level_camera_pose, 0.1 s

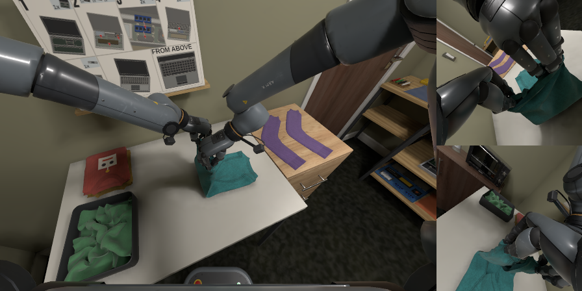R -28 460 314, -14 99 -2, -96 -14 -24, 0, tips 13 38 124, 24 49 124, 6 52 126, -13 48 121. L -63 468 429, -2 99 17, -96 3 -28, 0, tips 16 -38 124, 24 -54 126, 6 -52 125, -13 -47 121. Base. Head 0 49. Camera 639, 0 75 66, 100 0 0
R493615329486599498404486476000t500500500i500500500m500500500r500500500 L484617357498599517404503472000t500500500i500500500m500500500r500500500 B500500500 E500500

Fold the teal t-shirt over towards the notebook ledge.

R499617330487599497404487476000t508537481i498478489m500487493r500501500 L490618359499599516404504472000t505463481i498524488m500513493
